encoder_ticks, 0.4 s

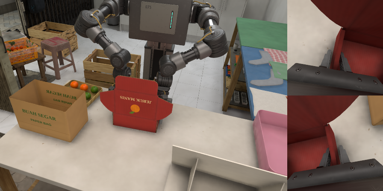R joints 90 10 -122 90 -53 -25 -12, 605 -103 801, 44 1 -90, 1 -100 -1, 26. L joints 88 11 -117 90 -57 -27 -13, 602 104 801, 43 0 -90, 1 -100 0, 26. Torso joints 719. Base. Camera 1446 167 1533, -81 -14 -57, -21 98 6
3071,2165,663,3070,1450,1760,1910,26,3045,2177,713,3067,1405,1739,1901,26,719,0,0,2048

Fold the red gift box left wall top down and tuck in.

3071,2158,647,3074,1460,1751,1921,26,3044,2173,701,3068,1412,1730,1913,26,731,0,0,2048
